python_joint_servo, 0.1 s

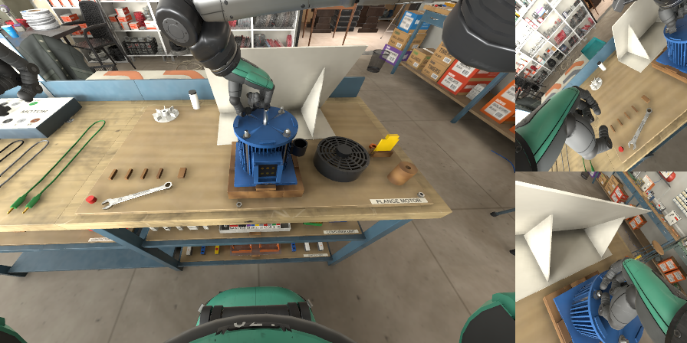R joints 125 6 -106 84 90 -104 128, 509 -1 177, 0 1 -100, 54 -84 -1, 0, tips 10 40 103, 19 58 107, 6 44 68, -10 41 61, -22 40 54. L joints 121 96 -73 129 98 -88 25, 373 324 277, 0 0 -100, -98 18 0, 11, tips 18 -28 107, 17 -66 107, 6 -43 74, -10 -40 66, -21 -39 60. Torso joints 227. Base. Head -2 43. Camera 142 -6 412, 63 -2 -78, -3 -100 0
right.servo_j([2.181, 0.100, -1.850, 1.463, 1.567, -1.823, 2.235])
right.gripper.move(0.000)
right.move_thumb(0.010, 0.040, 0.103)
right.move_index(0.019, 0.058, 0.107)
right.move_middle(0.006, 0.044, 0.068)
right.move_ring(-0.010, 0.041, 0.061)
right.move_little(-0.022, 0.040, 0.054)
left.servo_j([2.104, 1.673, -1.278, 2.247, 1.710, -1.533, 0.432])
left.gripper.move(0.011)
left.move_thumb(0.018, -0.028, 0.107)
left.move_index(0.017, -0.066, 0.107)
left.move_middle(0.006, -0.043, 0.074)
left.move_ring(-0.010, -0.040, 0.066)
left.move_little(-0.021, -0.039, 0.060)
torso.move(0.227)
base.move(0.000, 0.000, 0.000)
head.move(-0.034, 0.749)

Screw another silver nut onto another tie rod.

right.servo_j([2.189, 0.160, -1.836, 1.557, 1.489, -1.723, 2.074])
right.gripper.move(0.017)
right.move_thumb(0.017, 0.023, 0.107)
right.move_index(0.017, 0.068, 0.108)
right.move_middle(0.007, 0.043, 0.070)
right.move_ring(-0.010, 0.040, 0.064)
right.move_little(-0.022, 0.039, 0.056)
left.servo_j([2.103, 1.671, -1.279, 2.246, 1.709, -1.533, 0.434])
left.move_index(0.017, -0.065, 0.107)
left.move_middle(0.006, -0.044, 0.075)
left.move_ring(-0.010, -0.040, 0.065)
base.move(0.000, 0.000, 0.002)
